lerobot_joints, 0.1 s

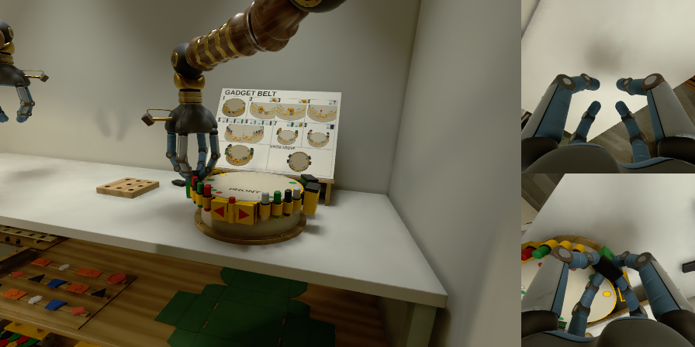R joints 64 57 -114 110 49 -84 52, 527 -246 114, 0 -4 -100, 100 8 -1, 48, tips 0 -34 178, 24 0 178, -1 33 177, -21 -1 178. L joints 12 27 20 90 -10 -115 56, 640 519 216, 0 0 -100, 0 -100 0, 50, tips 0 35 179, 34 0 178, 0 -35 179, -35 0 179. Torso joints 613. Base. Camera -138 -578 303, 95 21 -25, 23 -97 4
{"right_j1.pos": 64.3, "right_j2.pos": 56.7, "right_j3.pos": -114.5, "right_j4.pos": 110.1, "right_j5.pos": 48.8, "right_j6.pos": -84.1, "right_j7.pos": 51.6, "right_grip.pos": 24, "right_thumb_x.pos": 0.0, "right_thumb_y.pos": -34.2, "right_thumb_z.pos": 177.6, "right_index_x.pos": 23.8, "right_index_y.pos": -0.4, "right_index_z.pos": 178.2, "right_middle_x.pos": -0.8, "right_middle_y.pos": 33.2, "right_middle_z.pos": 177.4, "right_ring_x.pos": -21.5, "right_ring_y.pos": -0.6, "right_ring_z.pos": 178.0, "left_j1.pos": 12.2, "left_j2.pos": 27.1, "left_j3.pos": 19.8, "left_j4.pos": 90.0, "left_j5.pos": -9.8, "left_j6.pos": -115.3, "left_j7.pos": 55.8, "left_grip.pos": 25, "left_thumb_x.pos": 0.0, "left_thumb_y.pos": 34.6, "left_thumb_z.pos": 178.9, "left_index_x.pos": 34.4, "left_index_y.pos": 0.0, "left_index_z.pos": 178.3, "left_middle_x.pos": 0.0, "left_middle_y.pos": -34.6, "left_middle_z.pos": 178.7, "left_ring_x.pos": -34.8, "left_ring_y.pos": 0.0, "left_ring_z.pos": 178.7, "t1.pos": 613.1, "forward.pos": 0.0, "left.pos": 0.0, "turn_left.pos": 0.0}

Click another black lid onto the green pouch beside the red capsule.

{"right_j1.pos": 64.3, "right_j2.pos": 56.5, "right_j3.pos": -114.7, "right_j4.pos": 109.8, "right_j5.pos": 48.7, "right_j6.pos": -83.8, "right_j7.pos": 51.5, "right_grip.pos": 17, "right_thumb_x.pos": 0.0, "right_thumb_y.pos": -21.0, "right_thumb_z.pos": 172.4, "right_index_x.pos": 1.4, "right_index_y.pos": -1.2, "right_index_z.pos": 166.5, "right_middle_x.pos": 0.0, "right_middle_y.pos": 13.7, "right_middle_z.pos": 168.3, "right_ring_x.pos": -0.5, "right_ring_y.pos": -0.3, "right_ring_z.pos": 166.4, "left_j1.pos": 12.2, "left_j2.pos": 27.2, "left_j3.pos": 19.8, "left_j4.pos": 90.0, "left_j5.pos": -9.8, "left_j6.pos": -115.4, "left_j7.pos": 55.8, "left_grip.pos": 26, "left_thumb_x.pos": 0.0, "left_thumb_y.pos": 34.6, "left_thumb_z.pos": 178.9, "left_index_x.pos": 34.7, "left_index_y.pos": 0.0, "left_index_z.pos": 178.5, "left_middle_x.pos": 0.0, "left_middle_y.pos": -34.9, "left_middle_z.pos": 178.4, "left_ring_x.pos": -35.1, "left_ring_y.pos": 0.0, "left_ring_z.pos": 178.5, "t1.pos": 612.1, "forward.pos": 0.1, "left.pos": 0.0, "turn_left.pos": 0.0}
